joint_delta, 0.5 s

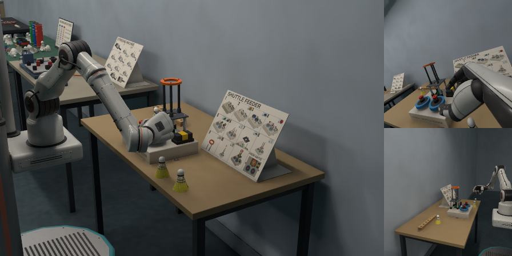R joints 74 43 90 17 129 -127, 394 -344 211, 17 87 -45, 95 -2 32, 31, tips 22 30 177, 21 103 178, 9 62 105, -14 57 94, -30 55 85. Torso joints 444. Base. Camera -409 -1990 875, 49 80 -35, 86 -52 0

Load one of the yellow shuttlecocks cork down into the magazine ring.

R559586488624396655501t500500501i500500500m500500500r500500500l500500500
